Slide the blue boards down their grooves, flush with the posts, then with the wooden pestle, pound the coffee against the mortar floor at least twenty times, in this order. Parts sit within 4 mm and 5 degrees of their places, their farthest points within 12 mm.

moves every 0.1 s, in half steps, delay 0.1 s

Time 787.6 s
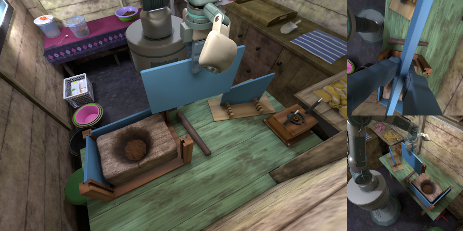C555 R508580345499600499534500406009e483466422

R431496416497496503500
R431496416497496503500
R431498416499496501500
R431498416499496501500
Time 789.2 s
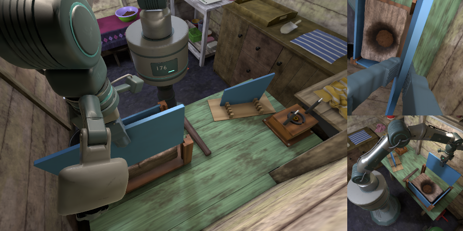C555 R464581291497600498543500410009e469491384

hold
R501496501
hold
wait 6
R505494506
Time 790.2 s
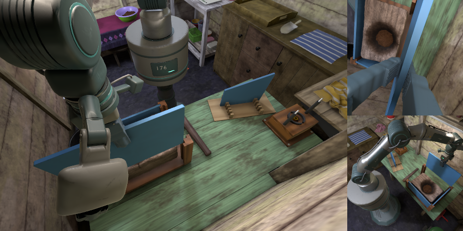C555 R464581291497600498543499410009e469492384

hold
hold
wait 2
R501500504
R501502507
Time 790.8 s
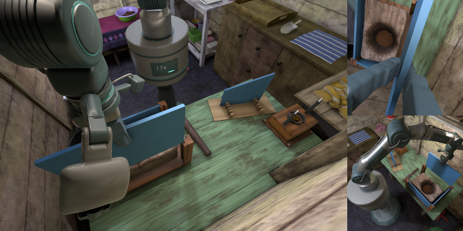C555 R465581291497600498543499410009e469491384

R501504507
R501504504
R501504501
R503504503
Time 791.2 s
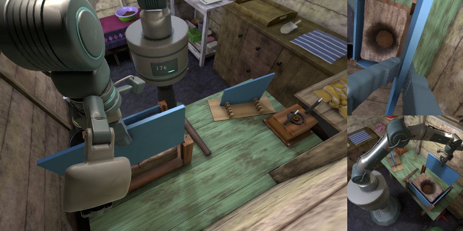C555 R465583291497600498543499410009e469491384

R504502504
R508500506
R508500506
R507502505
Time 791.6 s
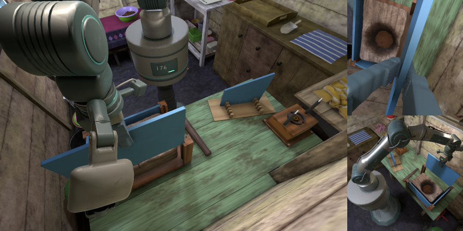C555 R465585291497600498543499410009e469492384

R503504503
R501504504
R501504504
R500504503
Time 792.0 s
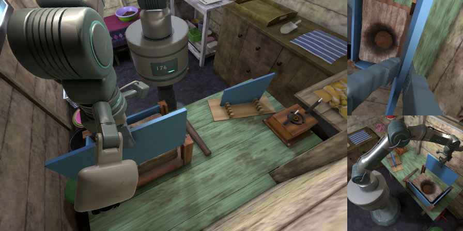C555 R466586292497600498543499410009e470492384

R501502501
hold
hold
R501496504
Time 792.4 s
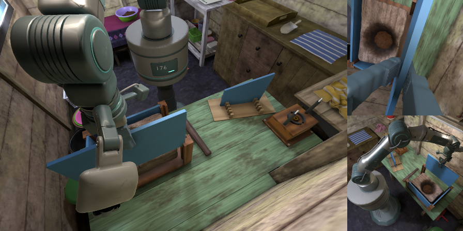C555 R466588291497600498543500410009e469492383

hold
R500506503
R500520503
R497544500500500497500
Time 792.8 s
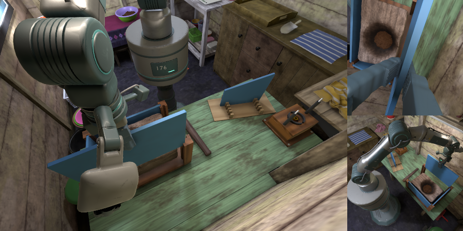C555 R466589292497600498543499410009e469493383

R497566500502500496500
R497580500503500497500
R499584501
R501586504
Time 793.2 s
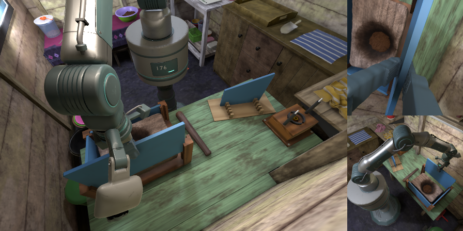C555 R465605291500600500543500410009e468499378

R501584504
R501582504
R501578504
R501562504
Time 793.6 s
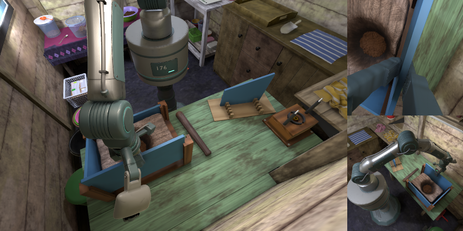C555 R465625291500600500543500410009e468507372

R503540503
R503522503
R501512504
R500504503
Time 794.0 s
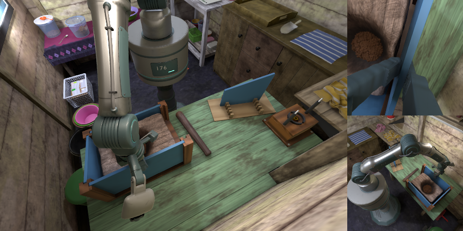C555 R465634291500600500543500410009e468513368

hold
hold
R501500501500500500511
hold
hold
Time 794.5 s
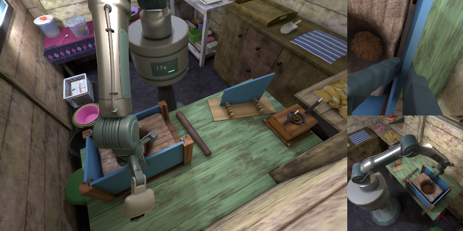C555 R465634291499600500543500410009e468514368

hold
hold
R501496504
hold
